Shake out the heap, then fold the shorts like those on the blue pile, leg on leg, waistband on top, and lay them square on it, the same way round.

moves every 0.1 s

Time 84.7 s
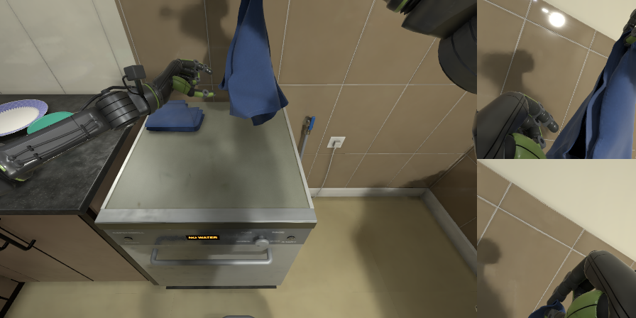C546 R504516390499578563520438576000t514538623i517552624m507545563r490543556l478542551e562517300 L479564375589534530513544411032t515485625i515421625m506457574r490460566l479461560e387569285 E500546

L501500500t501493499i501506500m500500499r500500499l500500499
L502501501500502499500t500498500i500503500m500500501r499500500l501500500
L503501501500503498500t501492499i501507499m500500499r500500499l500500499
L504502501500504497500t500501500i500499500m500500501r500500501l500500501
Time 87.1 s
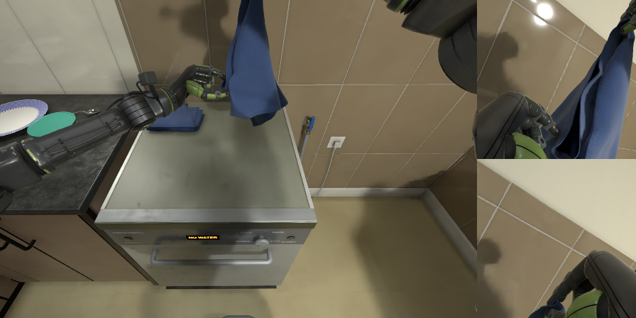C546 R504516390499578563520438576000t514538623i517552624m507545563r490543556l478542551e562517300 L487568378595526517505541409021t515478624i515428625m506457575r490460566l479461560e393569291 E500546

Lt500497500i500504500
Lt500497500i500504500
Lt500496500i500505500
L501498499
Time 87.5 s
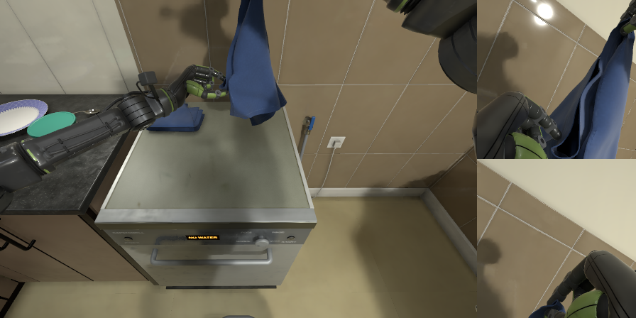C546 R504516390499578563520438576000t514538623i517552624m507545563r490543556l478542551e562517300 L487568378595526517505541409015t515475624i516433625m506457575r490460566l479461560e393569291 E500546

Lt500496500i500505500
L501498498t500496500i500505500
Li500505500
Lt499496500i500505500
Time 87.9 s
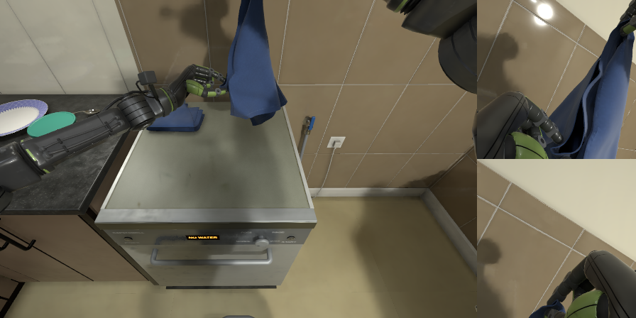C546 R504516390499578563520438576000t514538623i517552624m507545563r490543556l478542551e562517300 L487568378595526517505541409007t516470624i516439626m506457575r490460566l479461560e393569291 E500546

Lt499496500i500505500
Lt500496500i501506500
L501498499t500496500i501506500
Lt500496500i501506500
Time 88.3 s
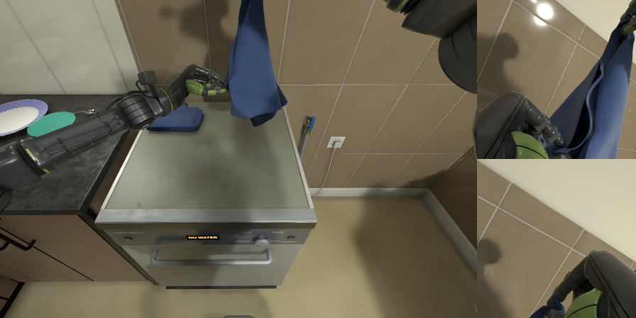C546 R504516390499578563520438576000t514538623i517552624m507545563r490543556l478542551e562517300 L487568378595526517505541409000t515465624i516446626m506457575r490460566l479461560e393569291 E500546

L502498499t500495500i501506499
Lt500495500i501506498
Lt500494500i501506498
L502499499t500493499
